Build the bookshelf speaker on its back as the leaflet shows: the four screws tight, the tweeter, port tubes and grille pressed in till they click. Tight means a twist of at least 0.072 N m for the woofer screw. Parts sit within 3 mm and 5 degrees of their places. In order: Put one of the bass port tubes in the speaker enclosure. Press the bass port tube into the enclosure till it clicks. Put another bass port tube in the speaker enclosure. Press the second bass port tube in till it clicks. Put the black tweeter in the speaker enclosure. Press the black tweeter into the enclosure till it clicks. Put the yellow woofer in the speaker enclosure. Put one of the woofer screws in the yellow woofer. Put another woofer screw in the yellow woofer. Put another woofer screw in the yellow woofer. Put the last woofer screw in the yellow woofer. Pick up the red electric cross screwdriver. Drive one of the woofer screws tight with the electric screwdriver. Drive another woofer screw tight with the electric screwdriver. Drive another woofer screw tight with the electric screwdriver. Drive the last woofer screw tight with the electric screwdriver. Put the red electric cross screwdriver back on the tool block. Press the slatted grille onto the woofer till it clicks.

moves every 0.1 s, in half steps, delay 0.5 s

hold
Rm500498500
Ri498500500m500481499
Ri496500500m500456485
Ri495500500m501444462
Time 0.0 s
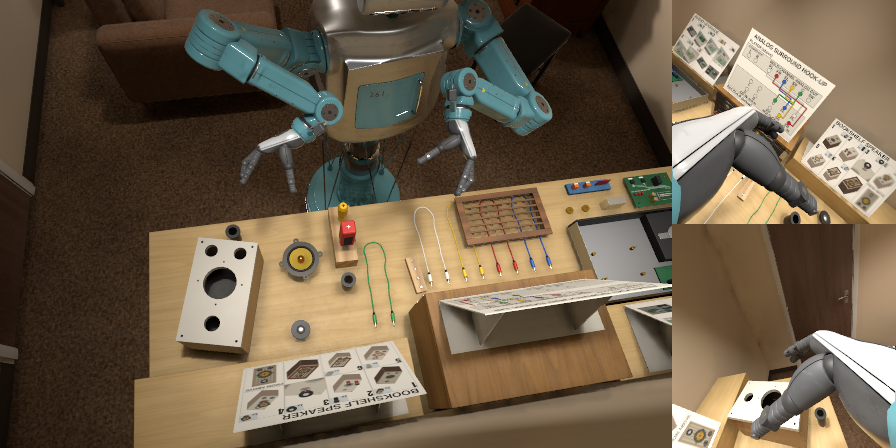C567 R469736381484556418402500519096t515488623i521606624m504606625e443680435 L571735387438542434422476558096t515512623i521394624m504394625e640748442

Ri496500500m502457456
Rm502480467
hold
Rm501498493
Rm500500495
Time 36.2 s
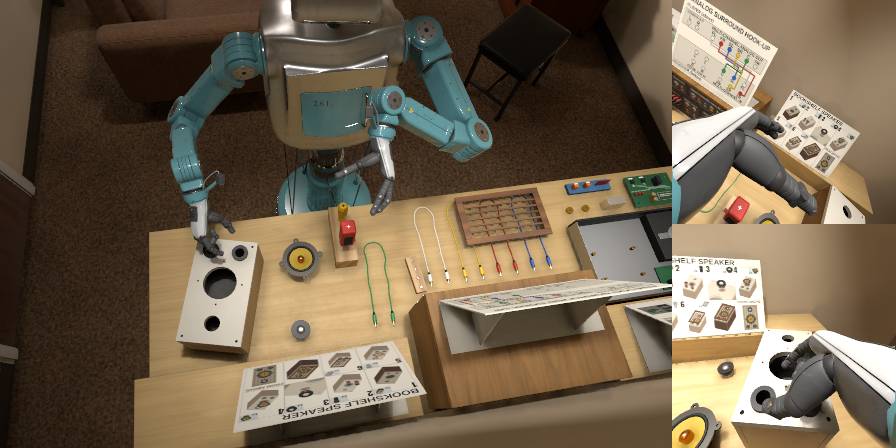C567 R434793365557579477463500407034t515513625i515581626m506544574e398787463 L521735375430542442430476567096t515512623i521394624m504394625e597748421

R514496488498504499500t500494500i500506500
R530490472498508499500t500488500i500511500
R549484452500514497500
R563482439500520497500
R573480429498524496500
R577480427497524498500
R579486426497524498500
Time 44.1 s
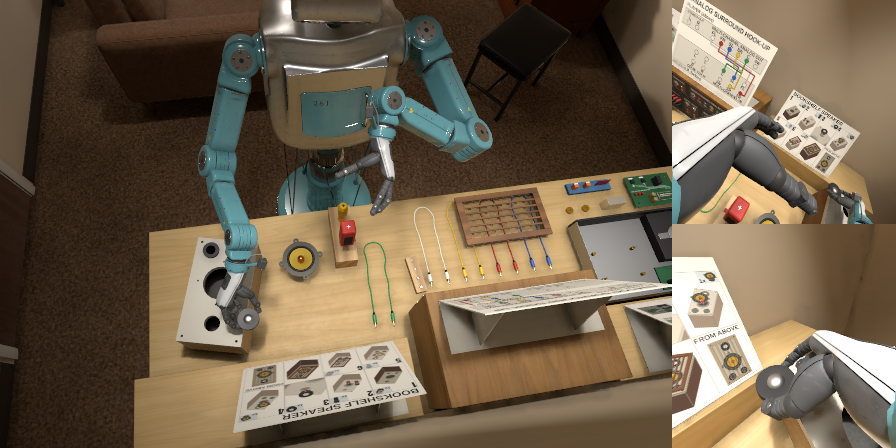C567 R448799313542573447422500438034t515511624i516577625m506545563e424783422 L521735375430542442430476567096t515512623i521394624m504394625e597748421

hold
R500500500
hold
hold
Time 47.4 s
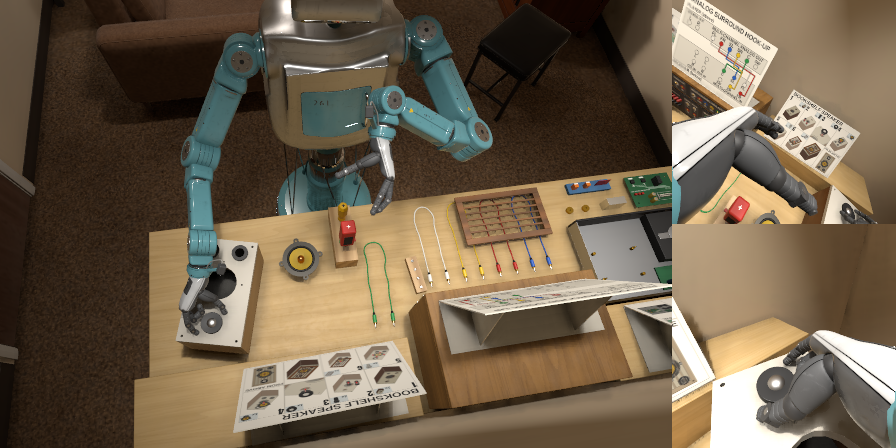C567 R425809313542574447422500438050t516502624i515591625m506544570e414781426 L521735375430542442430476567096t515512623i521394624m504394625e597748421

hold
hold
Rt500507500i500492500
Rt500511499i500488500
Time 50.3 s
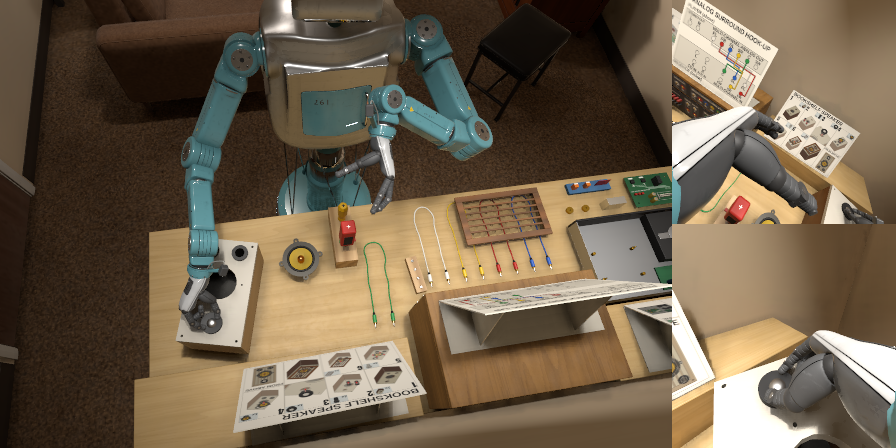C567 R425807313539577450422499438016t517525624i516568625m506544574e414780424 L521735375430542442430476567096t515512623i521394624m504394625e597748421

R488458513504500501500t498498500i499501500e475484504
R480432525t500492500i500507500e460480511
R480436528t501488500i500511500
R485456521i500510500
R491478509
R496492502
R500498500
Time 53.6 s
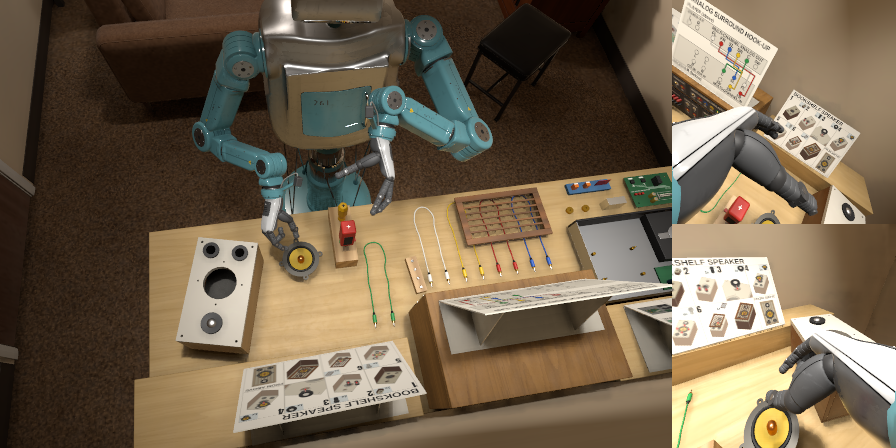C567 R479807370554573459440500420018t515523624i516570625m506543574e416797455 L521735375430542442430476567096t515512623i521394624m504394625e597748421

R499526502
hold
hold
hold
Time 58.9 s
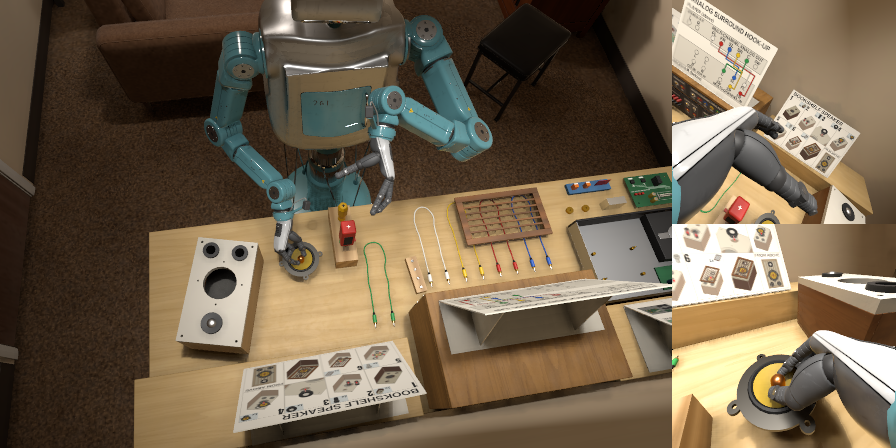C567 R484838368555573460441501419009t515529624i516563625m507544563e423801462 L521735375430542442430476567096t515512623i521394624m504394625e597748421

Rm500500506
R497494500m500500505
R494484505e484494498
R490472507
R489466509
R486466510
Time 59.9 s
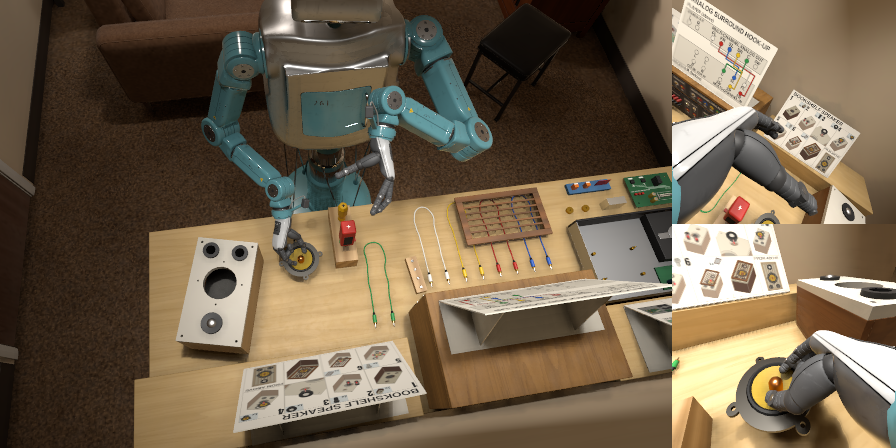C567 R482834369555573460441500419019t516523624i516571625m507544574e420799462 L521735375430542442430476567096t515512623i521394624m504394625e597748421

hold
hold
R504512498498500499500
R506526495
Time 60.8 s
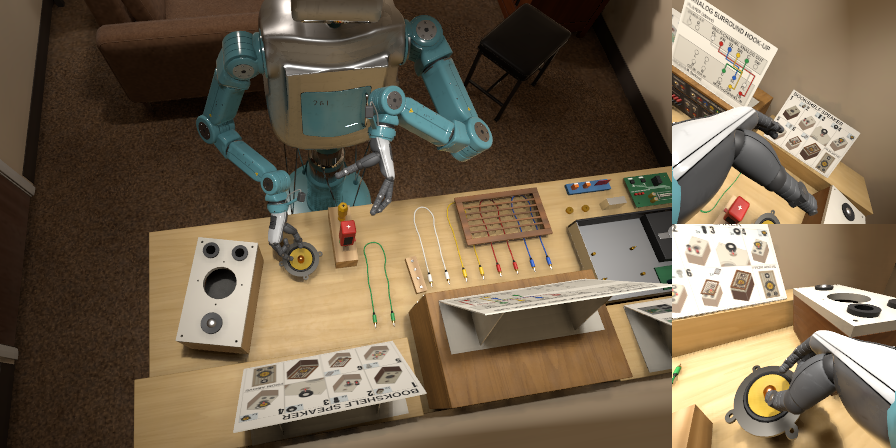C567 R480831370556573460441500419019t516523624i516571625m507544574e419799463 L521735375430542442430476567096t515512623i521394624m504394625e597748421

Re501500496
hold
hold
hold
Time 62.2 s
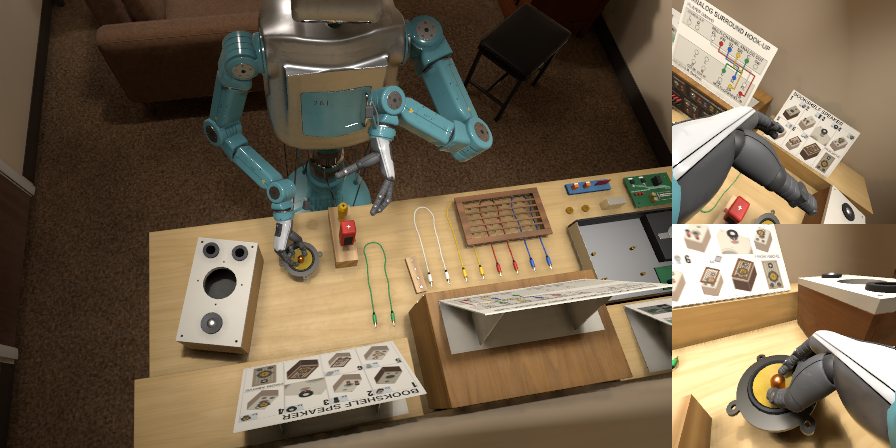C567 R484839368555573459441500419012t515527624i515565625m507544574e423801462 L521735375430542442430476567096t515512623i521394624m504394625e597748421

R502500501t502524493i504478491m500500497
Rt504532488i506471486
Rm500500497
Ri506470486m500500497
Rm500500497
Rm500500497
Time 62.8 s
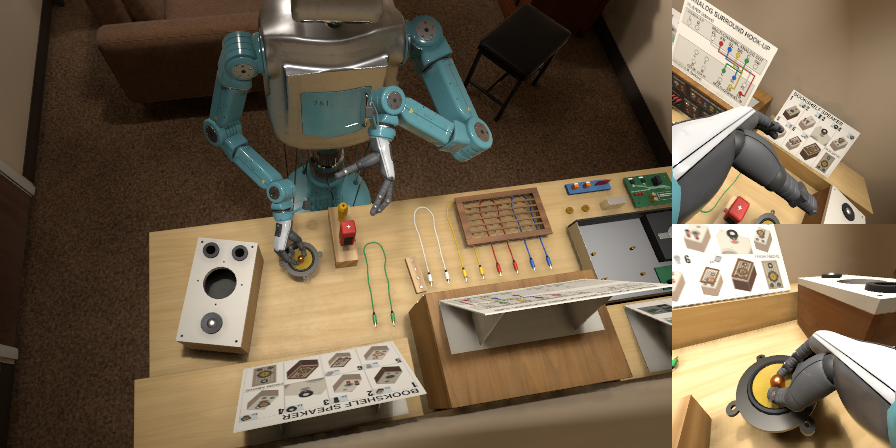C567 R483839368555573459441500419008t515529624i516561625m507544573e423801462 L521735374430542442430476567096t515512623i521394624m504394625e597748421

hold
Rm500500497
hold
hold
Rm500500497
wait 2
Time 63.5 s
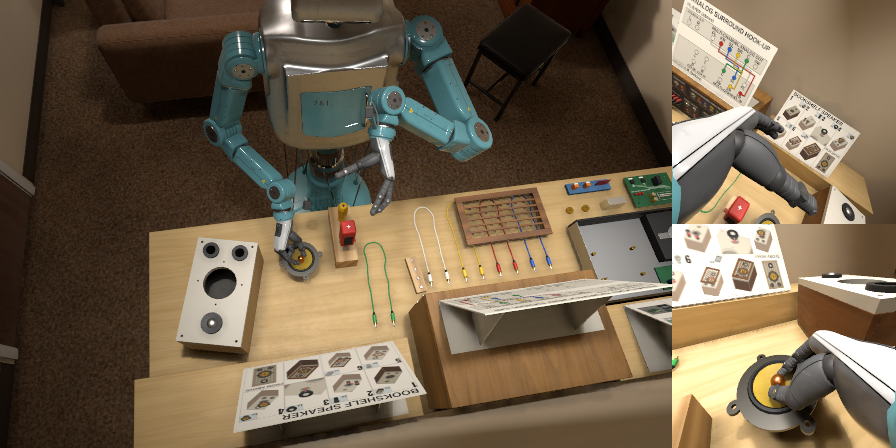C567 R484839368555573459441500419007t515531624i515561625m507544567e423801462 L521735375430542442430476567096t515512623i521394624m504394625e597748421

R500482500
R497462500
R492432494498502499500
R483410493498504499500e478490482
R477396491498504499500e475486473
R474392489500504500500e477484467
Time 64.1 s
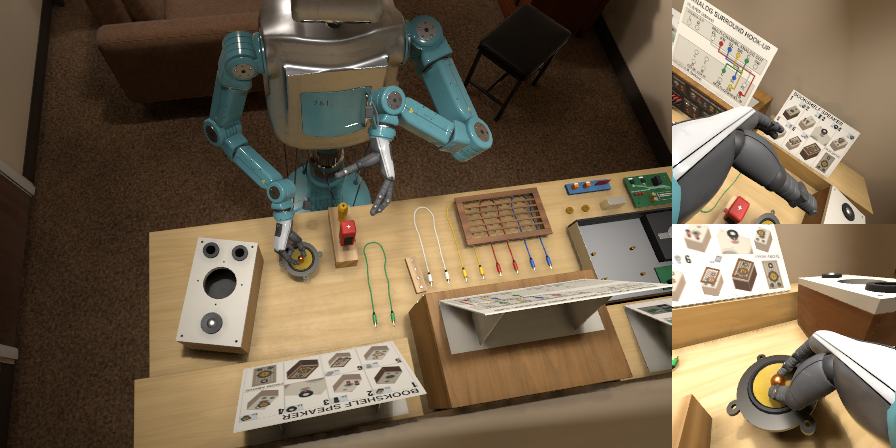C567 R484839368555573459441500419007t515531624i515561625m507544563e423801462 L521735375430542442430476567096t515512623i521394624m504394625e597748421

R472392487500506500500e482484463
R470392486500506500500e486484458
R461398482500508500500e484482457
R449406476498510499500t506530487m499501500e481478457
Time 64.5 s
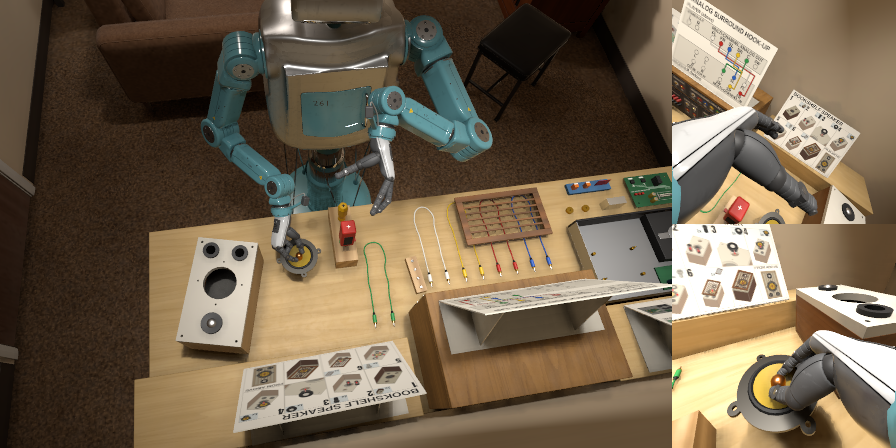C567 R482827367555573459440500420007t514530624i516561625m507544563e420800460 L521735374430542442430476567096t515512623i521394624m504394625e597748421

R432426468498512499500e474474467
R418446464500516500500e469474478
R407470458500518500500e467476488
R404484456500518500500e466478496
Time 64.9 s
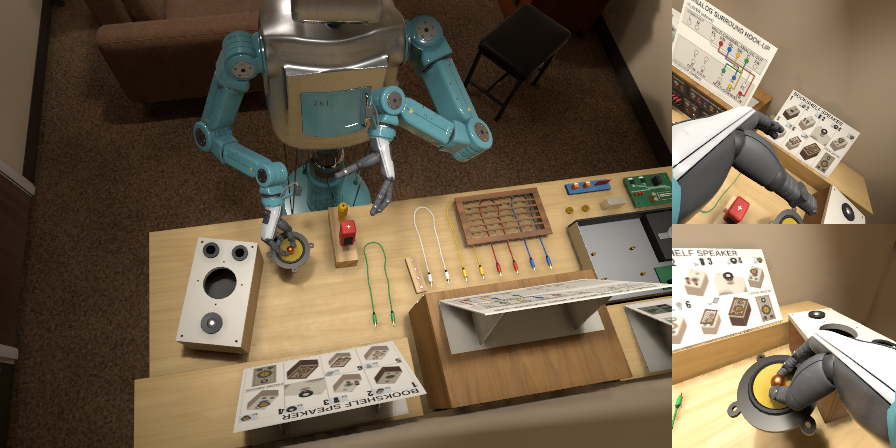C567 R476806365553573457437500422007t514530624i516560625m507544563e416796453 L521735374430542442430476567096t515512623i521394624m504394625e597748421

R404494456500518500500e468480500
R404496456499520502500e474480499
R409496459499520502500e478482497
R416496462498518499500e482484494
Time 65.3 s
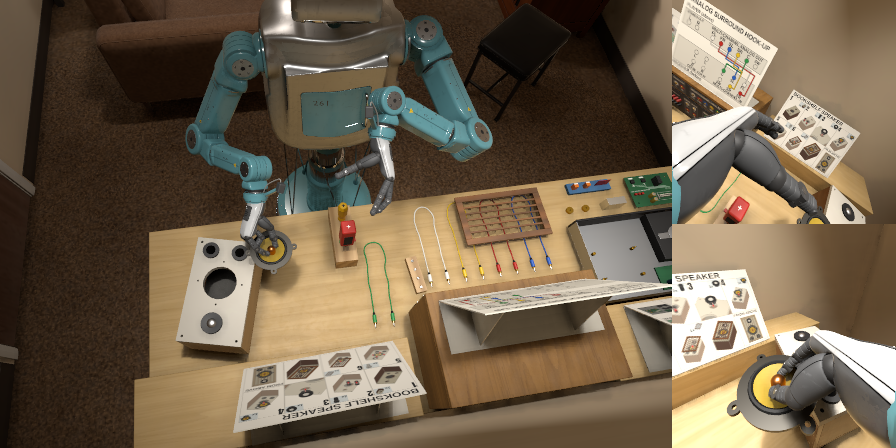C567 R460790357549573451429500429007t514531624i515561625m506545563e410790445 L521735374430542442430476567096t515512623i521394624m504394625e597748421

R435496471498512499500
R457496481500508500500
R479494492
hold
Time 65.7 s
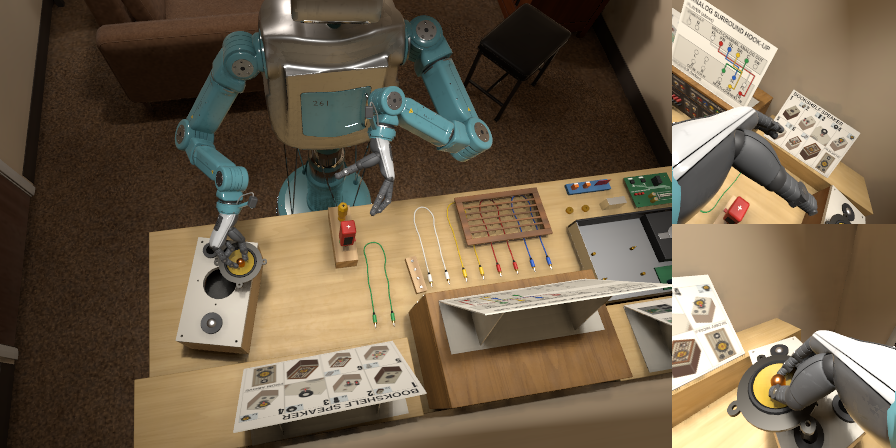C567 R443790349543573447422500438007t514531624i515561625m506545563e405787445 L521735374430542442430476567096t515512623i521394624m504394625e597748421

R499494502
hold
hold
hold
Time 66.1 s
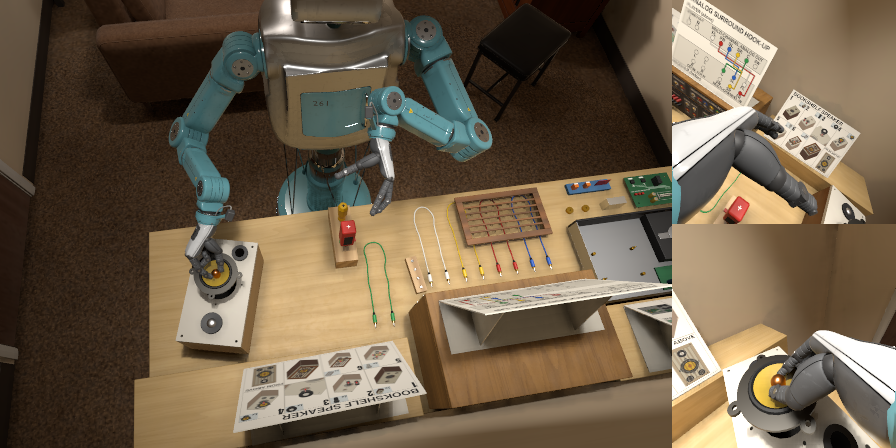C567 R429790342538573443416501445007t514531624i515561625m506545563e402785444 L521735374430542442430476567096t515512623i521394624m504394625e597748421

hold
hold
hold
hold
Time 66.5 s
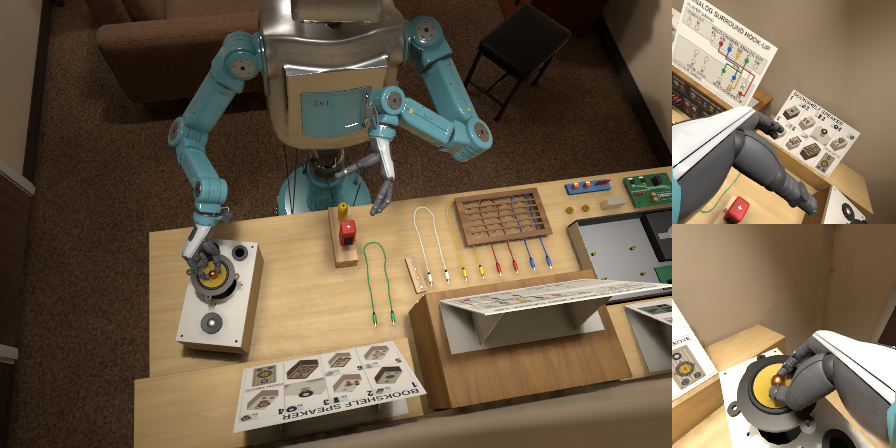C567 R428790341537573442416501446007t514531624i515561625m506545563e402784444 L521735374430542442430476567096t515512623i521394624m504394625e597748421

R502494504
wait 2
R500496500
hold
R500504500
R502518501498502499500
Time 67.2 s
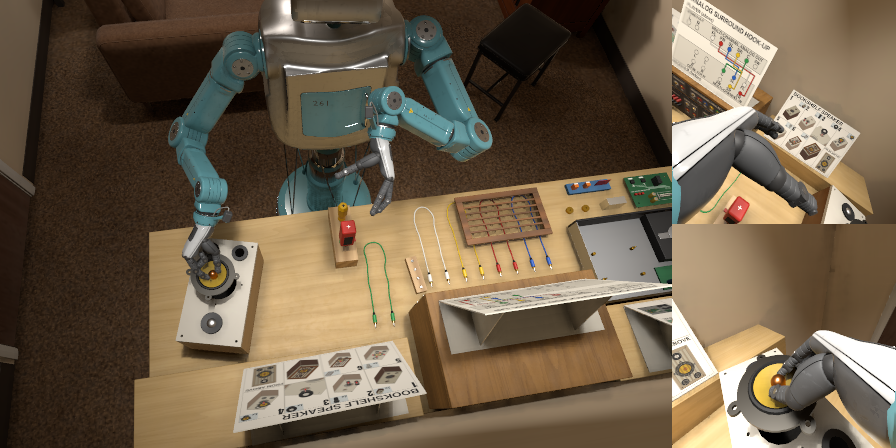C567 R428790342537573442416501446007t514531624i515561625m506545563e402784444 L521735374430542442430476567096t515512623i521394624m504394625e597748421

R502528501
R500528503
R500526503t507530487
R500528503
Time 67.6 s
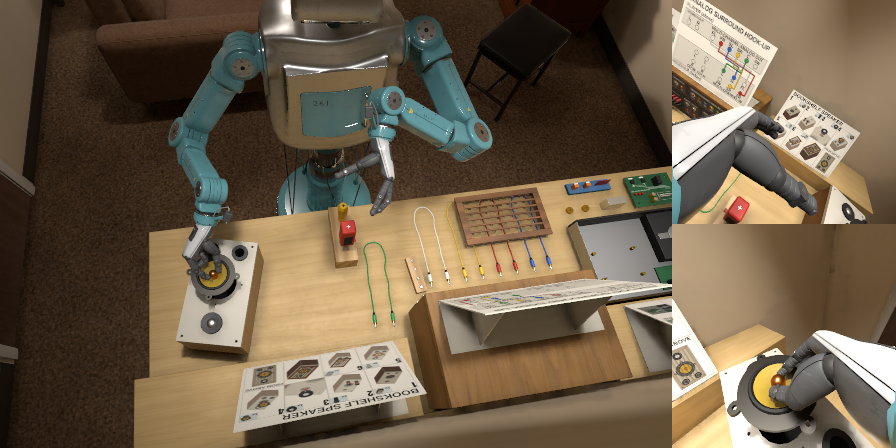C567 R428790341537573442416500446007t514531624i515561625m506545563e402785444 L521735374430542442430476567096t515512623i521394624m504394625e597748421

R502534501
R500542503e505508513
R499542502e504508512
R499536502e505508511
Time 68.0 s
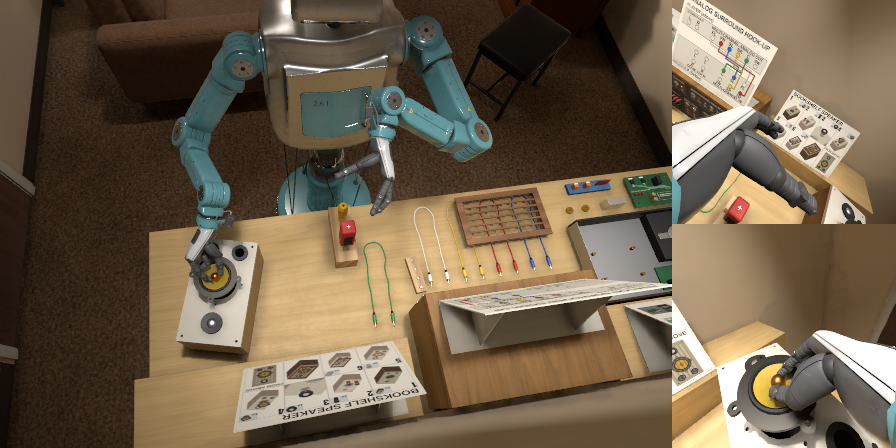C567 R428796341537572442415501447007t514531624i515561625m506545563e404786446 L521735374430542442430476567096t515512623i521394624m504394625e597748421

R499522502e505506506
R502506501e503502502
hold
hold
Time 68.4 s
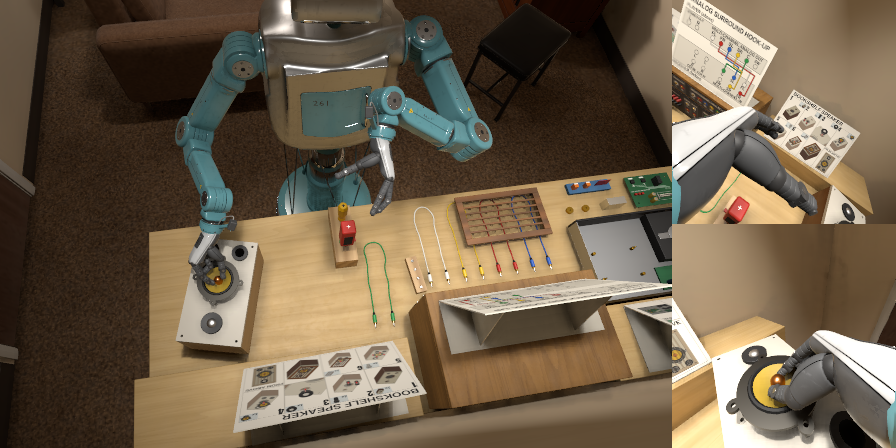C567 R428804341537572442415501447007t516531624i515561625m506545563e405789449 L521735374430542442430476567096t515512623i521394624m504394625e597748421

hold
hold
hold
hold
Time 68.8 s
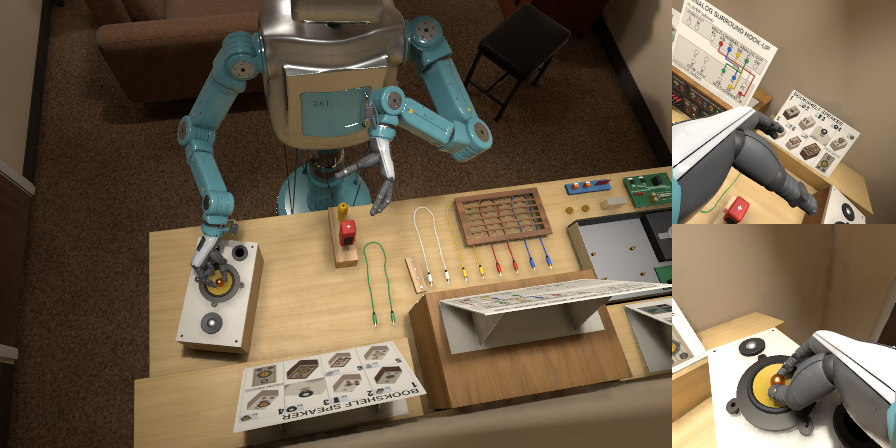C567 R428809341537572442415501447007t516531624i515561625m506545563e406790450 L521735374430542442430476567096t515512623i521394624m504394625e597748421

R499496502499500502500
R499496502499498502500
R500496503499496502500
R498496503
R498496503499498504500
R499496502499498504500
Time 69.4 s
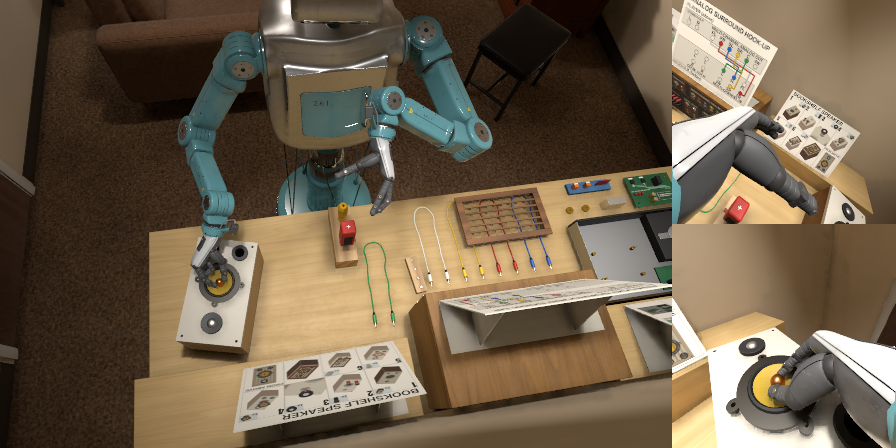C567 R428809341537572441415500447007t516531624i515561625m506545563e406790450 L521735374430542442430476567096t515512623i521394624m504394625e597748421

R500496503499496502500
hold
R499496502499498502500
hold
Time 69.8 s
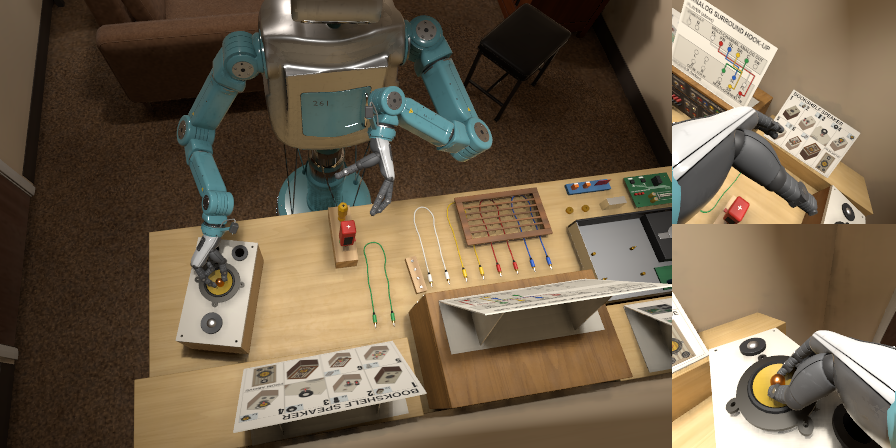C567 R428809341537572442416499445007t516531624i515561625m506545563e406790451 L521735374430542442430476567096t515512623i521394624m504394625e597748421

hold
hold
hold
Rt504530487
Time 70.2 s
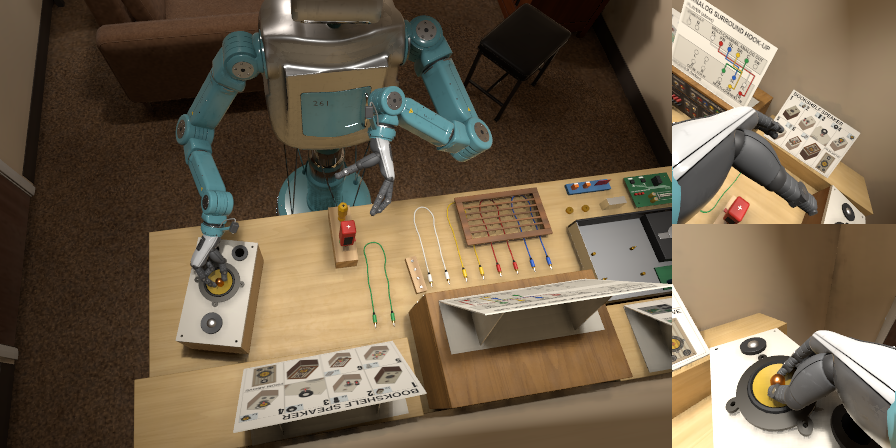C567 R428809342537573442418498444007t516531624i515561625m506545563e405789451 L521735374430542442430476567096t515512623i521394624m504394625e597748421

hold
hold
R500496503
hold
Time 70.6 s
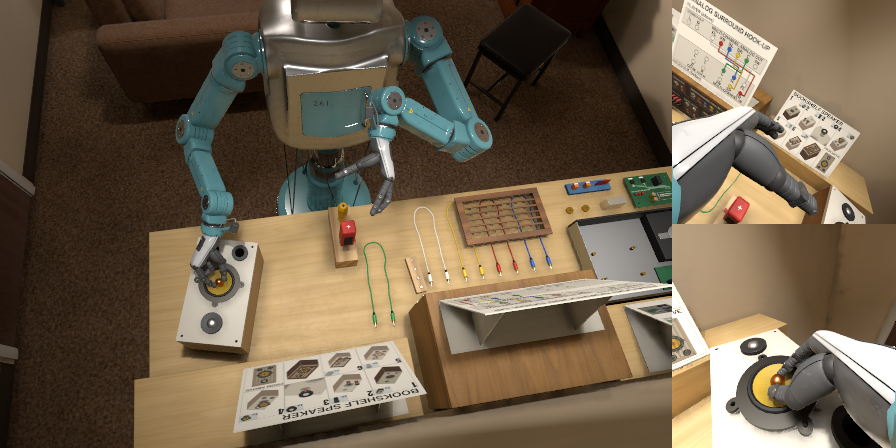C567 R428809341537573442418497443007t516531624i515561625m506545563e405789451 L521735374430542442430476567096t515512623i521394624m504394625e597748421

R500496503500498500500
hold
R499502502
R499510502
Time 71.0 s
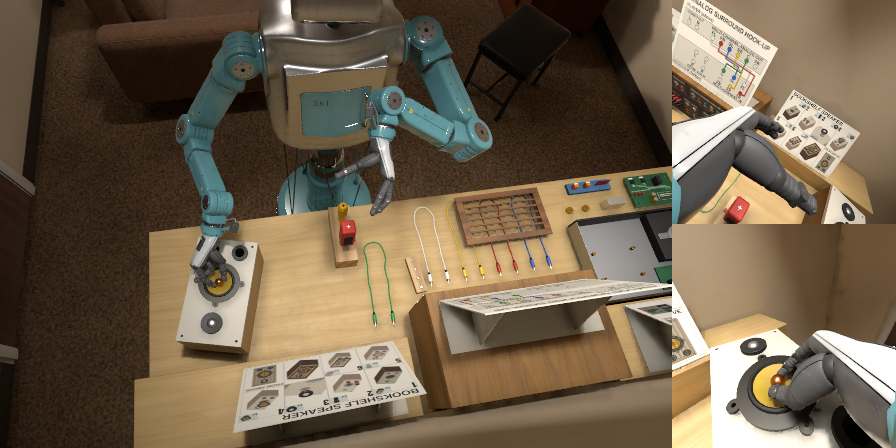C567 R428809341537573442418497443007t515531624i515561625m506545563e405789451 L521735374430542442430476567096t515512623i521394624m504394625e597748421

R502508501
hold
hold
hold
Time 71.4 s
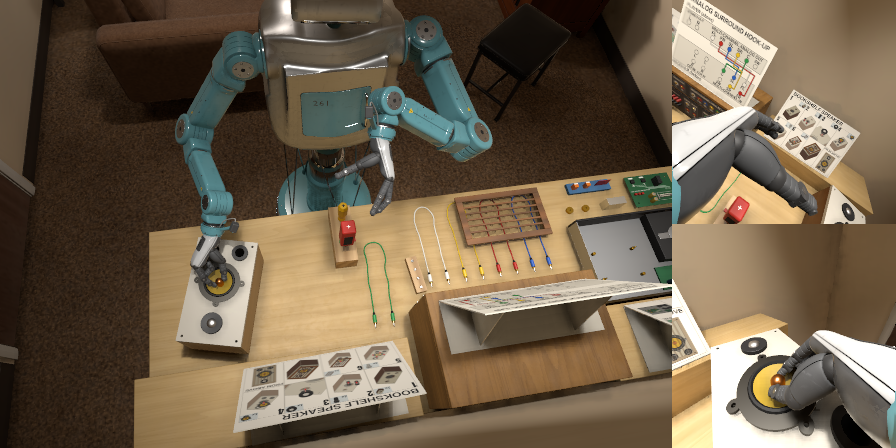C567 R428810342537573443418497443007t515531624i515561625m506545563e405789451 L521735374430542442430476567096t515512623i521394624m504394625e597748421

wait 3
R502494501
R502488501
R500486500
hold
hold
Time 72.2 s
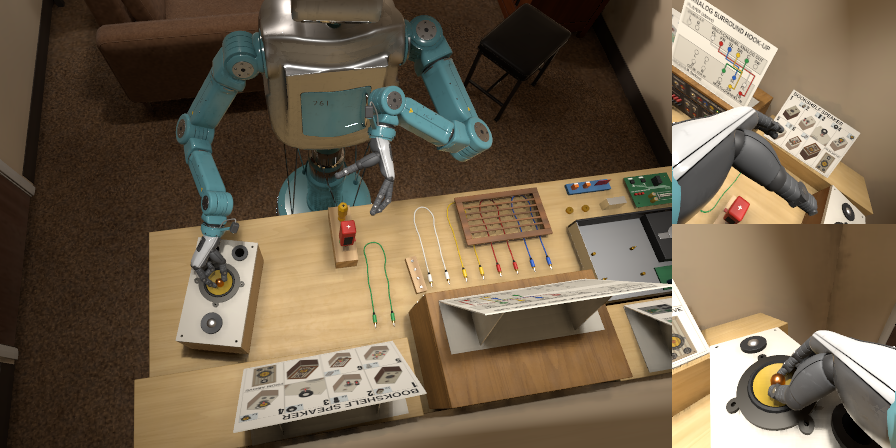C567 R428810342537573442418497443007t516531624i515561625m506545563e405789452 L521735375430542442430476567096t515512623i521394624m504394625e597748421

hold
hold
hold
hold
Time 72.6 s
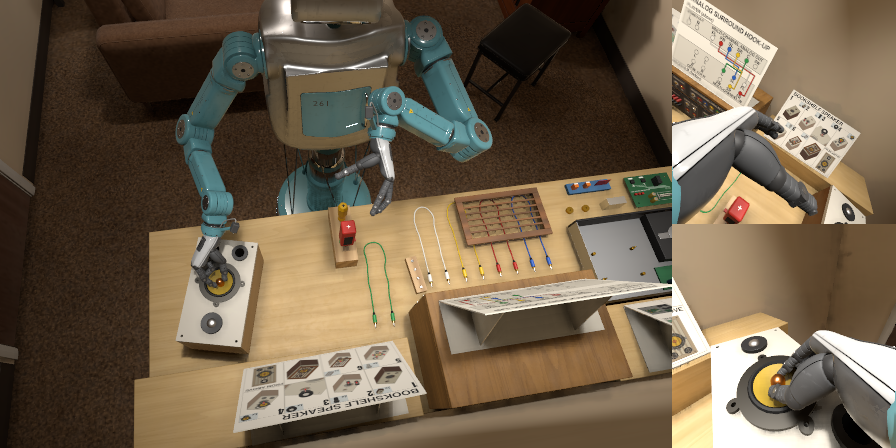C567 R428810342537573443418497442007t515531624i515561625m506545563e405789451 L521735374430542442430476567096t515512623i521394624m504394625e597748421

R499494502500502500500
hold
R502494501500502500500
R502496501497504500500
hold
R499498502500500500500
R499502502
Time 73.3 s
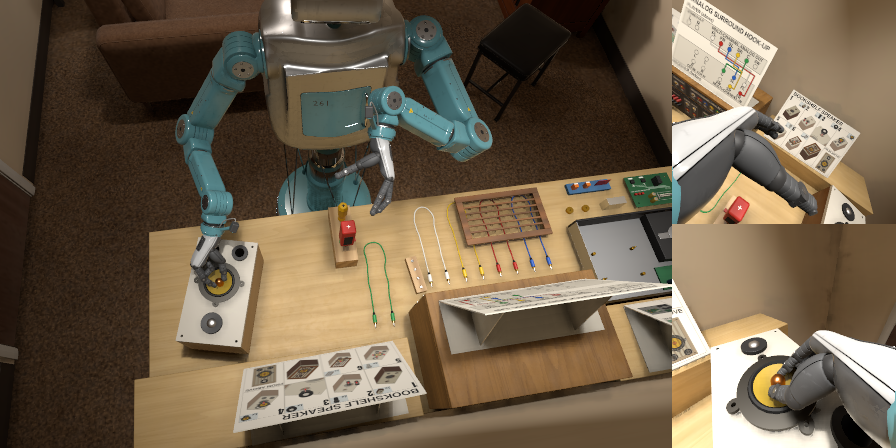C567 R428809342537573443418497443007t515531624i515561625m506545563e405789451 L521735374430542442430476567096t515512623i521394624m504394625e597748421

R499508502e497498500
R502508501e499498502
Re498498499
hold
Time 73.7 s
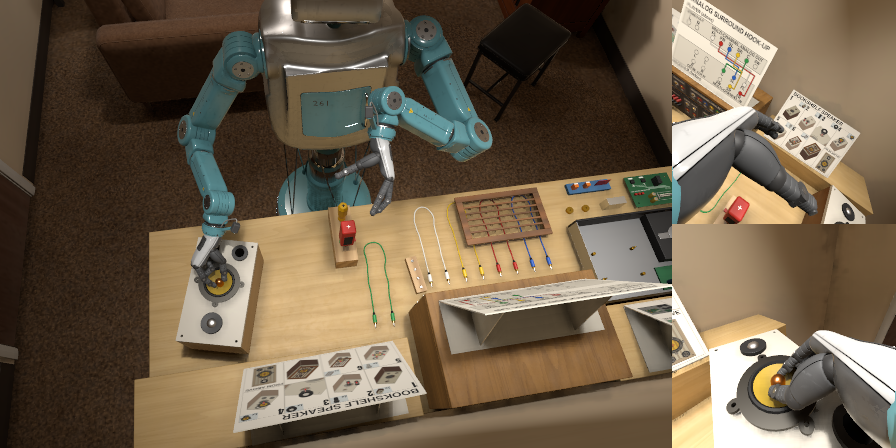C567 R428809341536572441417496445007t515531624i515561625m506545563e406790451 L521735374430542442430476567096t515512623i521394624m504394625e597748421

hold
hold
hold
hold
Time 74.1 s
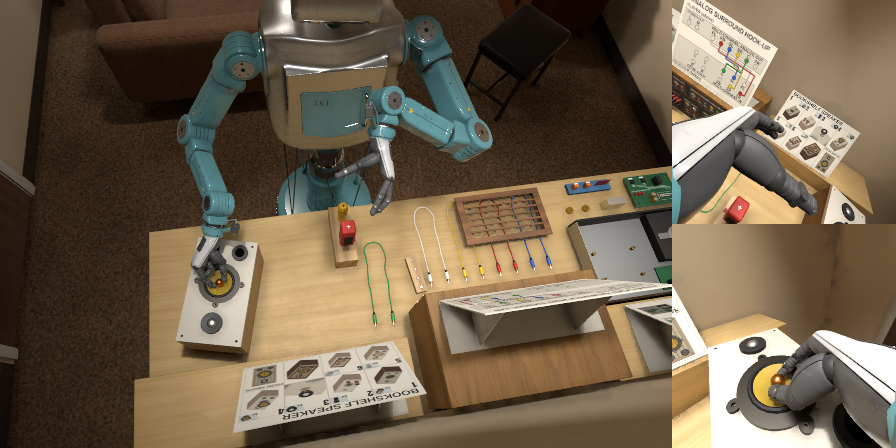C567 R428810341536572441417496444007t516531624i515561625m506545563e406790451 L521735375430542442430476567096t515512623i521394624m504394625e597748421

Lm500501500
Li498500500m500515500
Li496500500m500547485
Li495500500m501556465
Li496500500m502544453
Lm502520462
Rt503529488i506470486 Lm501506481
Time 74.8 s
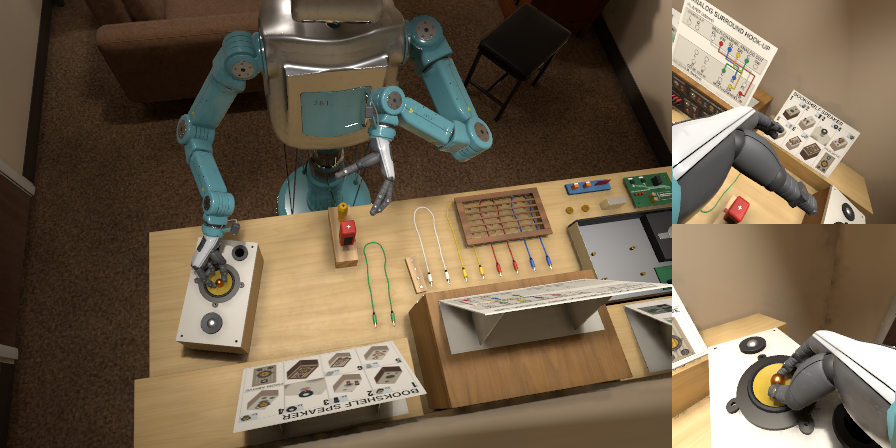C567 R428810341536573442417496444007t516531624i515561625m506545563e406790451 L521735375430542442430476567096t515512623i521394624m504394625e597748421

Lm501501493
Lm500500498
R502504501t502515495i503484494 L503506500500502497500t500495501i500510501
Rt501500500i500499500 L508516499497508493500t500489502i500516501
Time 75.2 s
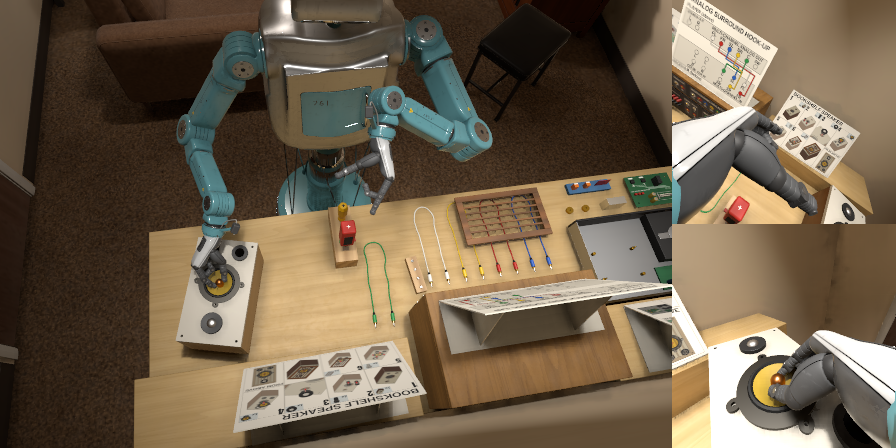C567 R428810341536573442417496444007t516531624i515561625m506545563e406790451 L521735375430542442430476567073t515512623i516395624m505454586e597748421

R502496501t500499500i500501500 L517530497496514488500t500489501i500516497
R500480500t500498500i500501500 L526542494494520481500t500489499i500513489
R499460504498496499500t500498500i500501500 L531552495495524477500t500490495i500512483
R498448513498488496500t500497500i500501500 L532556496493528475500t500489488i501510486
